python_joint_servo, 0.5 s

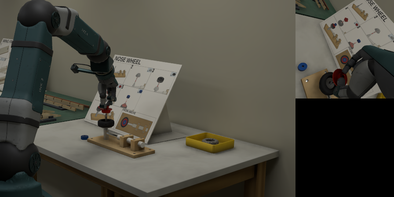R joints -34 15 98 30 0, 530 334 969, 0 0 -100, 83 56 0, 8, tips 18 26 107, 19 54 109, 7 44 63. Torso joints 477. Base. Camera -364 -1057 1314, 60 78 -18, 80 -61 2
arm.servo_j([-0.591, 0.253, 1.714, 0.527, 0.000])
arm.gripper.move(0.008)
arm.move_thumb(0.018, 0.026, 0.107)
arm.move_index(0.019, 0.054, 0.109)
arm.move_middle(0.007, 0.044, 0.063)
torso.move(0.477)
base.move(0.000, 0.000, 0.000)

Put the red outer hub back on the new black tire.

arm.servo_j([-0.588, 0.254, 1.729, 0.512, -0.003])
arm.gripper.move(0.000)
arm.move_thumb(0.017, 0.029, 0.105)
arm.move_index(0.020, 0.047, 0.105)
